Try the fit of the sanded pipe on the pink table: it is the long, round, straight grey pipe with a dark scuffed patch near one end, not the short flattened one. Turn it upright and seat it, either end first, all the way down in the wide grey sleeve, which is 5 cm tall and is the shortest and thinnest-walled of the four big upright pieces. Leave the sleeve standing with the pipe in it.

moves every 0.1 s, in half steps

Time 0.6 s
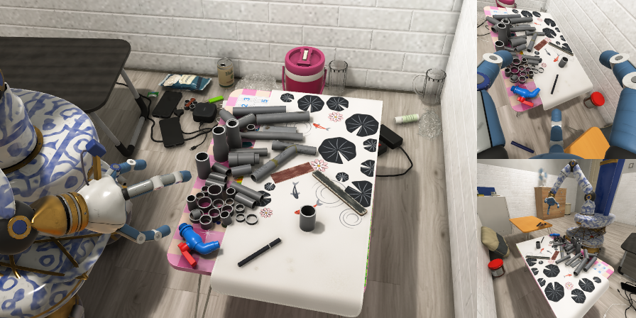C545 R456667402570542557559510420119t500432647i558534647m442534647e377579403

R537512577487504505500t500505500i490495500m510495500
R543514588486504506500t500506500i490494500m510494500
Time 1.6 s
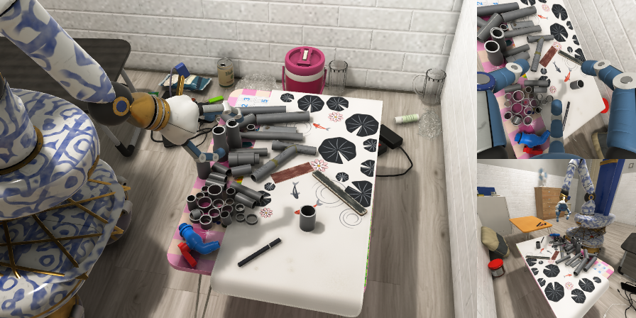C545 R481677451568563538552495415074t500451647i537522646m463522646e392571424

R546516594486504506500t500503500i501500500m499500500
R546518594485504507500t500509499i495497499m505497499
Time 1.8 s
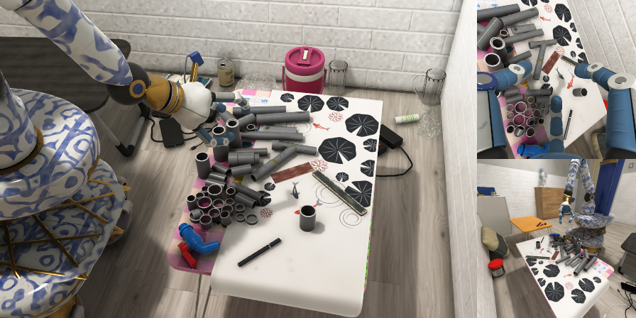C545 R486679461567566534551492414064t500456646i533519646m467519646e397571430

R546518594485504507500t500499500i508505501m492505501
R547518595485506507500
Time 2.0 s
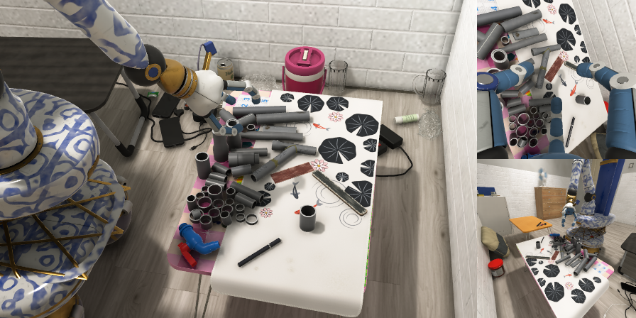C545 R490681471565570529550489414066t500457646i535520646m465520646e403571438

R546520594486506506500
R546526591486506506500
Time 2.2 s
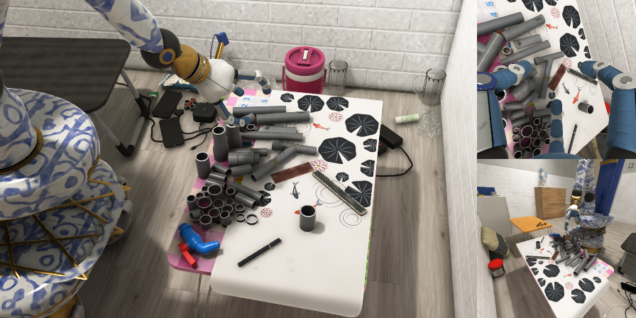C545 R495684482564573524548487414073t500455646i538522646m462522646e408573450

R547532587483506506500
R547538584485504505500
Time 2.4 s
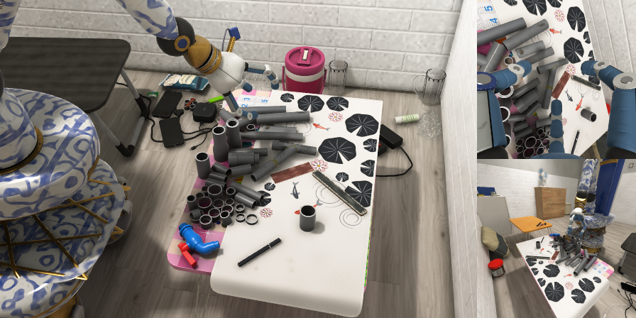C545 R500688491562576519548483414073t500455646i538522646m462522646e412576463

R546544582483504503500
R541552573483506503500
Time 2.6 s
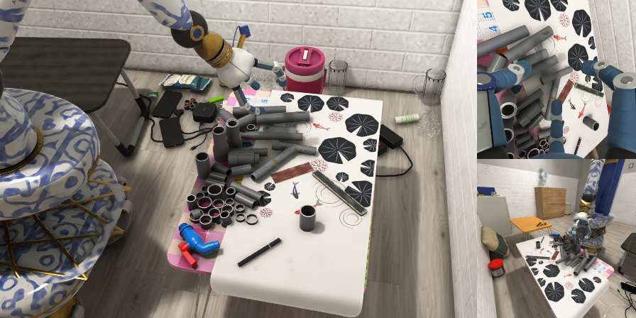C545 R504693500561578514547479414073t500455646i538522646m461522646e415581477

R535556561486506503500
R531556549489504503500
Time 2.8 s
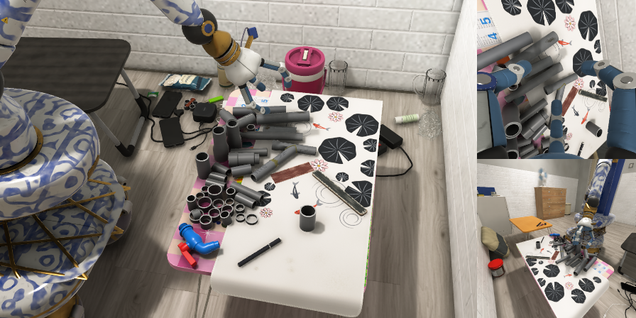C545 R508699506559580510546477414073t500455646i538523646m461522646e417587488

R526552542490504502500
R522544535492502500500
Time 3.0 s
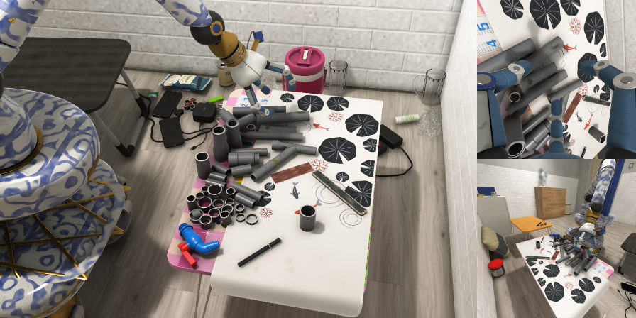C545 R510704511558581506545474415073t500455646i538523646m461522646e419594494

R516536529493502502500e515542531
R513528521494502500500e515532517
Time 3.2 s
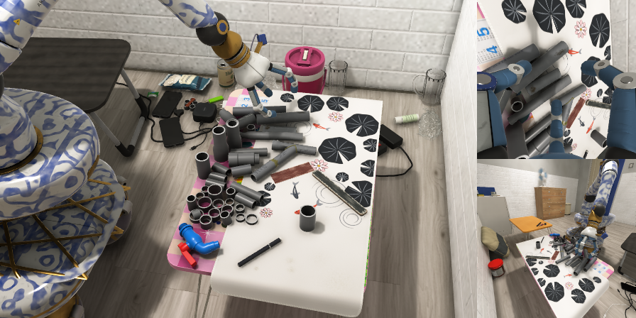C545 R512708514558582504545472415073t500455646i538523646m461522646e421599498

R512520517497502500500e512524511
R506512511499500501500
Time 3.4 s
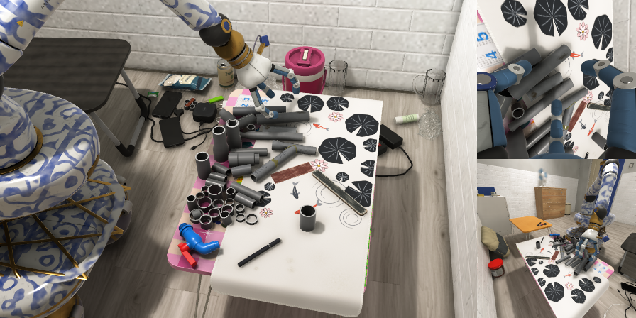C545 R513710516557582503544472415073t500455646i538523646m461522646e422601499

R502504504
hold
hold
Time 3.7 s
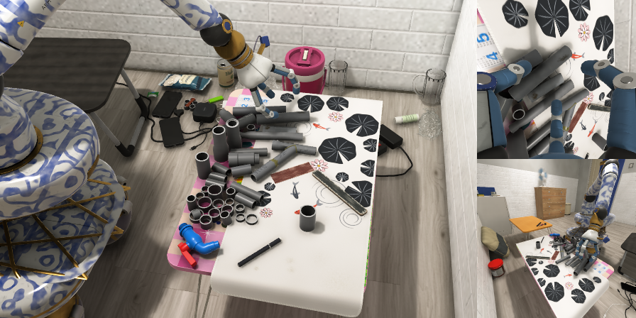C545 R513711516557582503545472415073t500455646i538523646m461522646e422602499

hold
R503500500
R513506501500502500500t500506500i495497500m505497500
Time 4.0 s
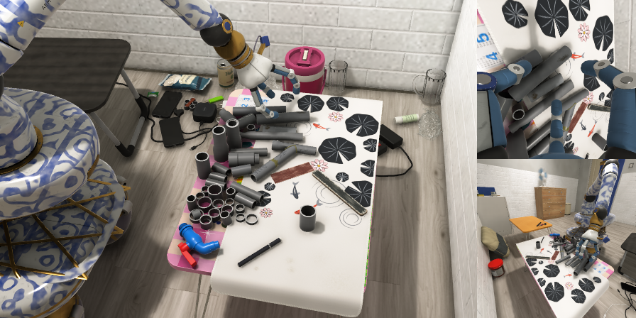C545 R513711516557582503545472415073t500455646i538523646m461522646e422602499

R524510501499502501500t500511500i490494500m510494500
R535514503500502503500t500512500i490494500m510494500e539526468
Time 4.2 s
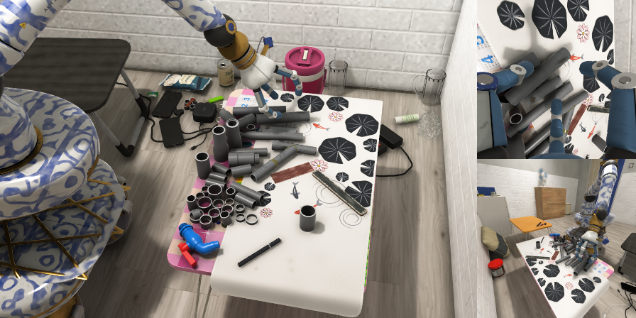C545 R515712516557582502544471415065t500460646i535520646m465520646e425604498

R540518505500502506500t500505500i497498500m503498500e547532456
R544520503t500507498i491494497m509495497e546538458
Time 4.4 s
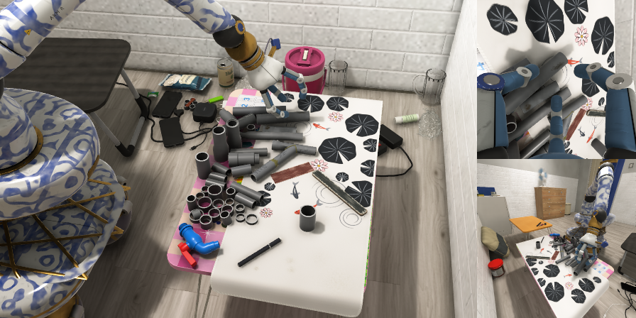C545 R520714516555583501544472415053t500466646i530517646m470517646e430607494

R543522505502500504500t500501500i498499500m502499500
R537522502t500503499i496497499m504497499
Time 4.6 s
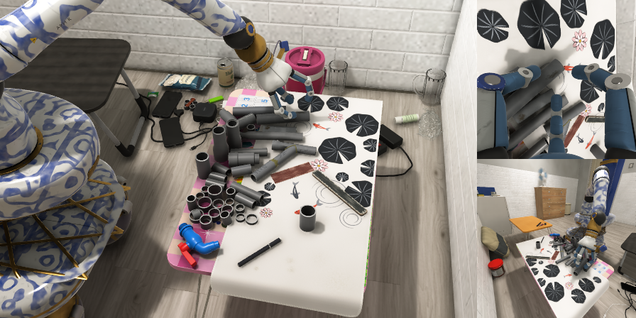C545 R524717517554584501544473415045t500469645i526515645m474515645e435612489

R527522501501502501500t500512497i486492495m514492495
R518524501t500500501i500500501m499500501
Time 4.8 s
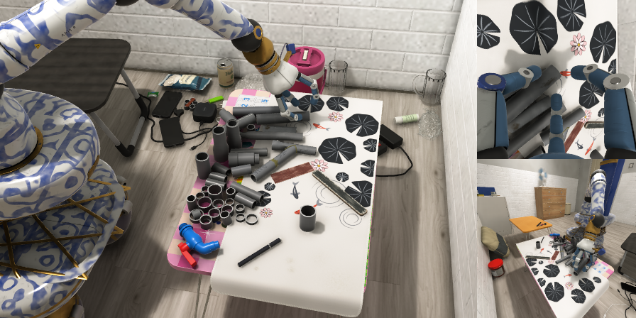C545 R527719517553585501544473414041t500471645i524514645m476514645e437617488

R511524500t500507498i491495497m509495497
R506518500t500495502i507504503m493504503
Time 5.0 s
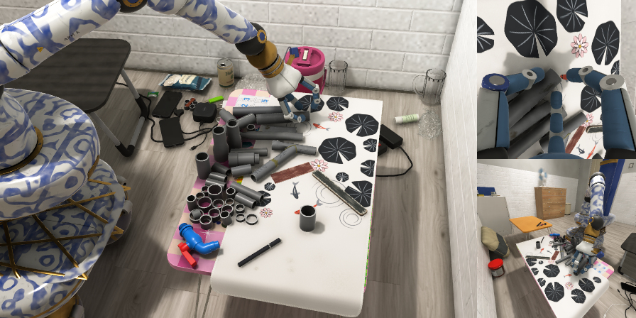C545 R529722517553585501544473414035t500473645i521512645m478512645e438620488

R503512500
R501506501
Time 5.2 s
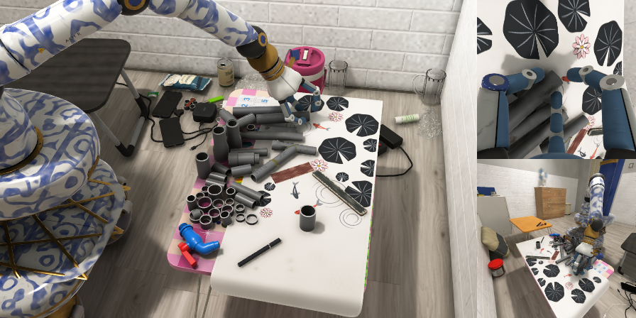C545 R529723517553585501544473414038t500472646i523513645m477513645e439621488

Rt500498501m497502501
hold
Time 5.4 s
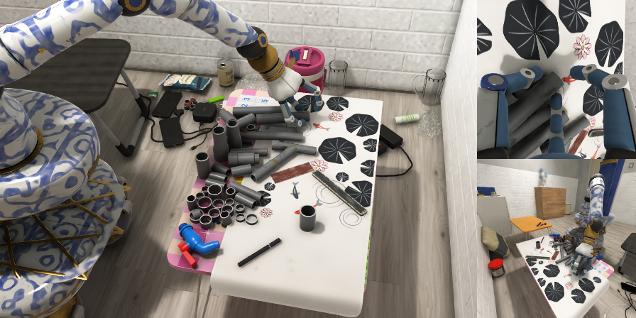C545 R529723517553585501544473414044t500470646i526515646m474515646e439621488

hold
Rt500505500i496498500m504498500
Rt500511500i491495500m509495500
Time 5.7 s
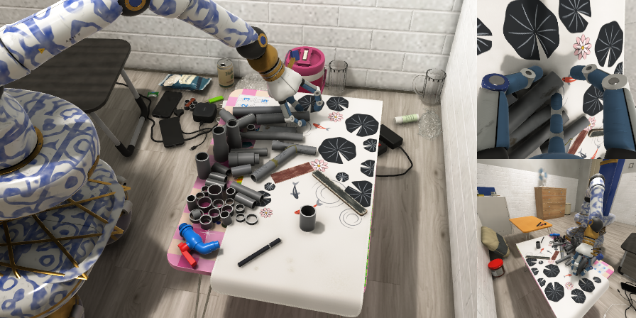C545 R529723517553585501544473414041t500472646i525514646m475514646e439621488

Rt500501500i499500500m501499500
Rt500501500i498499500m502499500
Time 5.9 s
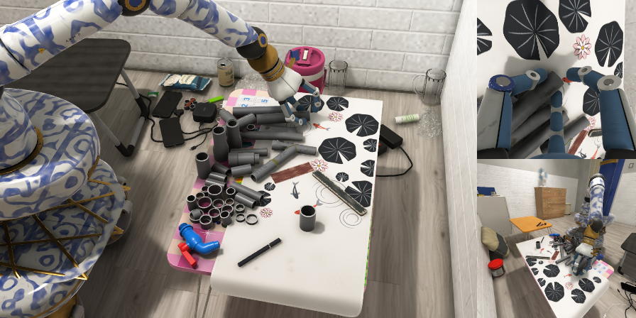C545 R529723517553585501544473414034t500475647i521512646m478513646e439621488

Rt500501500i498499500
Rt500501500i496498500m500500501
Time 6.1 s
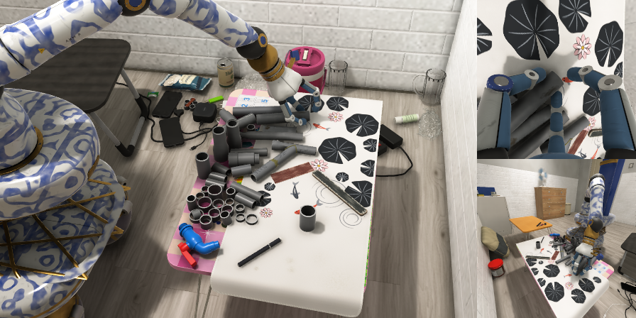C545 R529723517553585501544473414033t500476647i521512646m478513646e439621488

Rt500499500i496498500m499500500
Rt500501500i499499500m501499500
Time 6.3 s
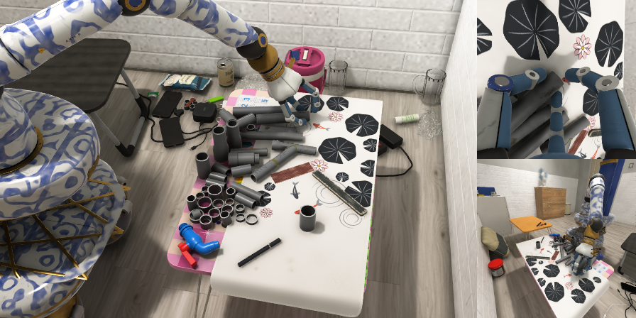C545 R529723517553585501544473414032t500475647i519511646m478513647e439621488

Rm502499499
Ri499499500m502499500
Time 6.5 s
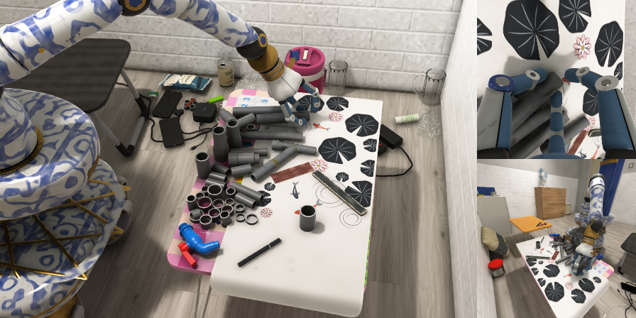C545 R529723517553585501544473414030t500477647i519511646m479512647e439621488

Rt500505500i498499500m504498500
Rt500501500i499499500m501499500
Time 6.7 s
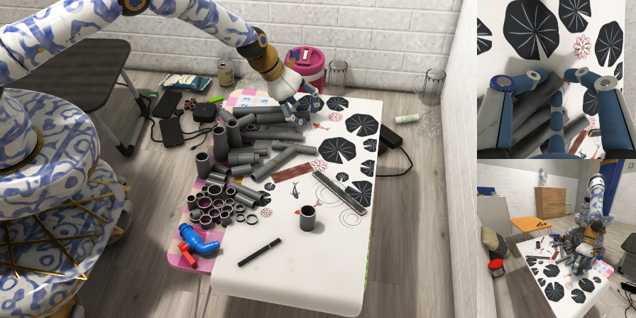C545 R529723517553585501544473414028t500478647i518510646m479512647e439621488

Rm501499499
R500494500
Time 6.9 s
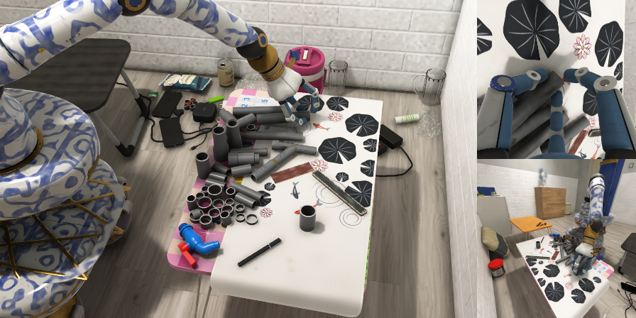C545 R529723517553585501544473414029t500477647i517510646m479512647e439621488

R500486500
R500476500499500499500t500501499
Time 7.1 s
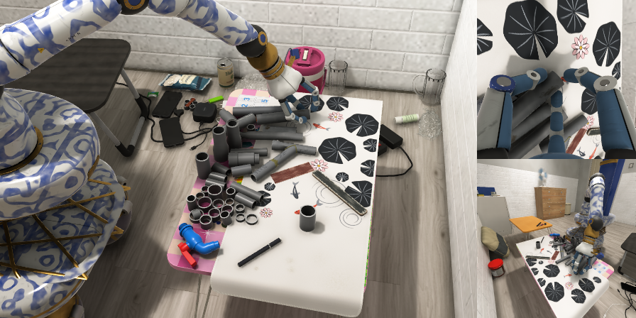C545 R529722517553585501544473414029t500477647i517510646m479512646e438620488

R500466500500498497500
R500458500
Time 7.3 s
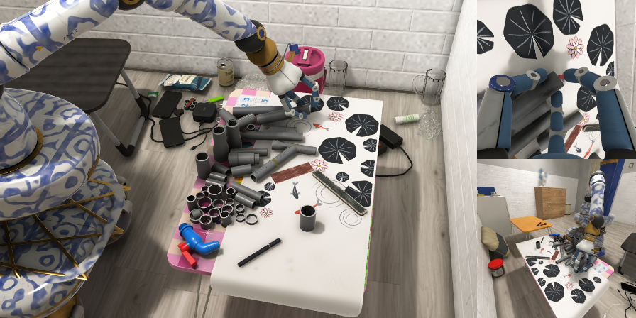C545 R529718517554584501544473415029t500477646i517510646m479512646e438617488

R500450500500500497500
R500442500500500497500
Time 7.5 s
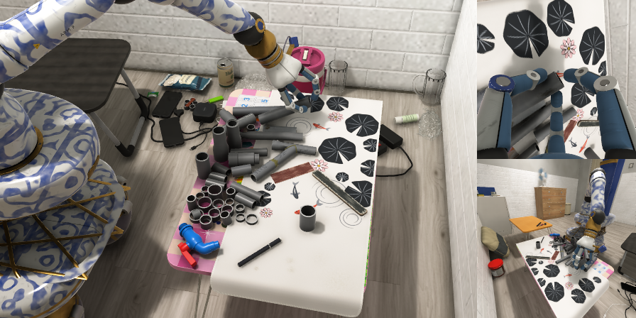C545 R529712517555583501544472415029t500477646i517510646m479512646e436614487

R500434500500500497500
R500430500500500497500e480456495
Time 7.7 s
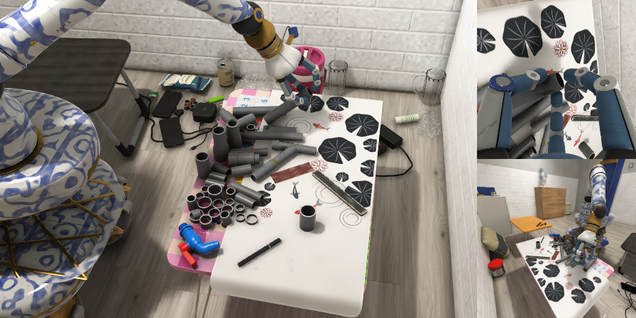C545 R529705517556583501543472414029t500477646i518510646m479512646e435609485

R501430501500500494500e479458496
R500434500e480462492
